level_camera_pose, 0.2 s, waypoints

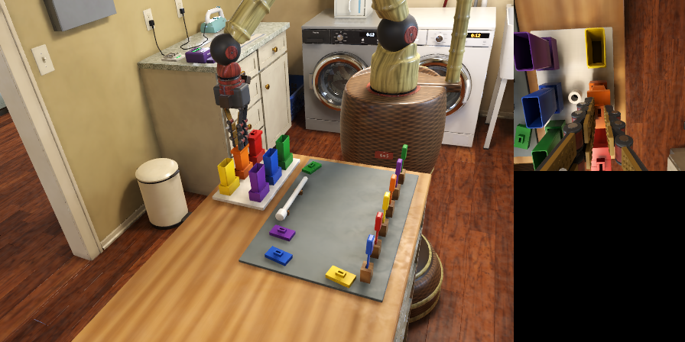R -112 574 1107, 1 100 1, -89 0 45, 12. Base. Camera 708, -5 53 85, 100 10 0
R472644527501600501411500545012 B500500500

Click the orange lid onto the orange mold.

R472644527500600501411500545026
